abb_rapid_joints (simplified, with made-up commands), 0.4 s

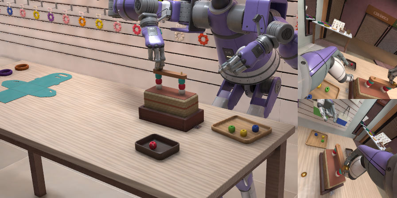R joints 136 33 -86 100 89 -64 22, 540 6 203, 0 -1 -100, 65 76 -1, 15, tips 15 32 123, 23 62 124, 6 62 125, -10 42 57. L joints 47 56 16 125 73 -70 69, 512 260 226, 30 -76 -57, -93 -37 0, 22, tips 15 -21 124, 15 -73 125, 6 -43 74, -10 -40 66. Torso joints 325. Base. Camera 1856 1077 736, -71 -60 -36, -63 77 -5
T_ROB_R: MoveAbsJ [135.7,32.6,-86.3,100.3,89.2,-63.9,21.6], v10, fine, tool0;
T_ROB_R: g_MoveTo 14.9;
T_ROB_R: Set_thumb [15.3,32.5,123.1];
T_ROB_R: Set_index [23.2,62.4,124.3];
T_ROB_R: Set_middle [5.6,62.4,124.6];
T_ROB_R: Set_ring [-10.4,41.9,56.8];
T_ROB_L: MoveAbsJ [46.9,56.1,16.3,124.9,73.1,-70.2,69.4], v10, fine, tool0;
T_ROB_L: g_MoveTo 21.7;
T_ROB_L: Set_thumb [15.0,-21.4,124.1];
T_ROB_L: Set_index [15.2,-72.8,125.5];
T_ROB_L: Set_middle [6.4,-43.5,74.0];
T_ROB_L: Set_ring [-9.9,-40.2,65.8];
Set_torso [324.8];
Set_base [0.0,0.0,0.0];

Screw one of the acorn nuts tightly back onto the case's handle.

T_ROB_R: MoveAbsJ [144.0,22.6,-94.2,104.5,72.9,-84.5,84.3], v100, fine, tool0;
T_ROB_R: g_MoveTo 0.3;
T_ROB_R: Set_thumb [16.4,44.4,119.3];
T_ROB_R: Set_index [22.7,57.5,123.2];
T_ROB_R: Set_middle [5.9,57.1,122.2];
T_ROB_R: Set_ring [-10.4,42.8,56.0];
T_ROB_L: MoveAbsJ [47.0,56.2,16.3,125.0,73.1,-70.2,69.4], v10, fine, tool0;
T_ROB_L: Set_thumb [15.3,-21.5,124.1];
T_ROB_L: Set_index [15.2,-72.0,125.4];
T_ROB_L: Set_middle [6.4,-43.6,74.2];
T_ROB_L: Set_ring [-9.9,-40.0,65.4];
Set_base [0.0,0.1,0.0];
